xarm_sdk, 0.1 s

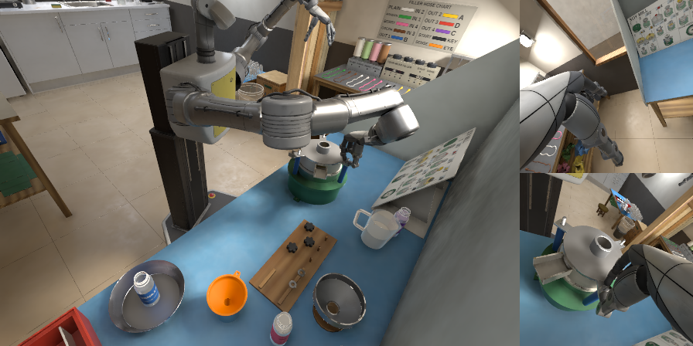R 621 -93 966, 0 0 -100, -58 82 0, 5, tips 17 36 123, 18 66 124, 7 48 68, -11 47 60. L 385 555 1196, 0 0 -100, -100 0 0, 104, tips 9 10 133, 25 -112 135, 7 -113 135, -11 -113 131. Base. Camera 502 -834 1464, -19 74 -65, 95 30 7
right.set_servo_cartesian([621.1, -93.4, 966.1, -180.0, -0.3, -144.8])
right.set_gripper_position(40)
right.move_thumb(17.2, 36.1, 122.6)
right.move_index(18.3, 65.9, 124.3)
right.move_middle(6.8, 48.3, 67.9)
right.move_ring(-10.8, 46.9, 60.3)
left.set_servo_cartesian([385.1, 555.2, 1196.3, 179.9, -0.1, -90.0])
left.set_gripper_position(850)
left.move_thumb(8.8, 9.9, 133.1)
left.move_index(24.9, -112.4, 134.9)
left.move_middle(6.5, -112.6, 135.3)
left.move_ring(-11.3, -113.3, 131.3)
base.move(0.0, 0.0, 0.0)

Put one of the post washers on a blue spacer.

right.set_servo_cartesian([621.5, -93.8, 964.4, -180.0, -0.3, -144.9])
right.set_gripper_position(44)
right.move_thumb(17.2, 35.0, 122.5)
right.move_index(18.3, 66.8, 124.3)
right.move_middle(6.8, 47.2, 68.5)
right.move_ring(-10.8, 47.0, 60.3)
left.set_servo_cartesian([385.3, 555.1, 1196.3, 179.9, -0.1, -90.0])
